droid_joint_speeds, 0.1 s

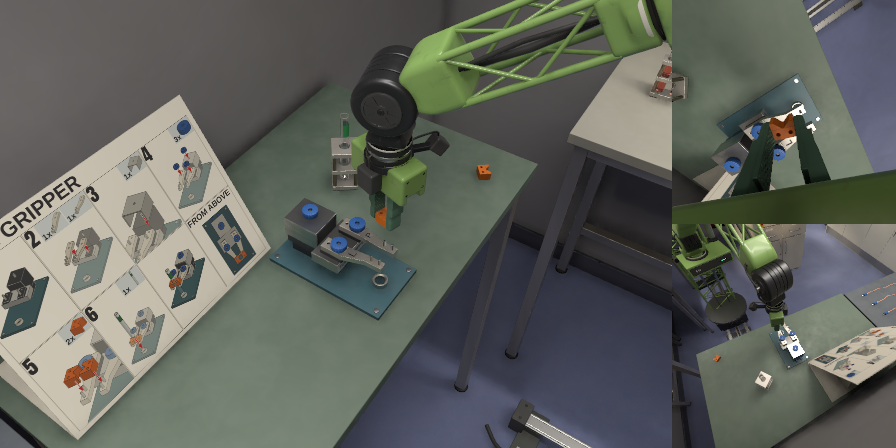R joints -1 47 76 0 57 -58, 1006 9 120, 0 0 -100, -86 51 0, 25. Torso joints 623. Base. Camera 821 670 844, 26 -63 -73, -93 -36 -1

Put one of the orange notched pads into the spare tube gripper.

[-0.14, 0.03, 0.05, -0.02, -0.09, -0.67, 1.00, -0.001, 0.000, 0.000, 0.00]
